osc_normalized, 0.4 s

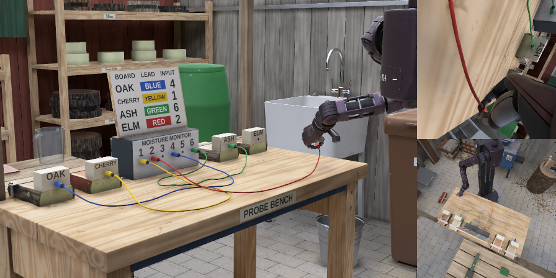R 111 -561 64, -53 -65 -55, 85 -39 -35, 3, tips 9 28 104, 14 48 105, 5 38 53, -9 36 47, -18 35 43. Base. Camera 792 1395 478, -14 -97 -19, -99 15 0

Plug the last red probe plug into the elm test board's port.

[0.218, -0.227, 0.055, 0.047, 0.405, 0.507, 0.99, -0.009, 0.023, -0.005, 0.006, -0.022, -0.006, 0.000, 0.000, 0.000, 0.000, 0.000, 0.000, 0.000, 0.000, 0.000, 0.000, 0.000, 0.000]
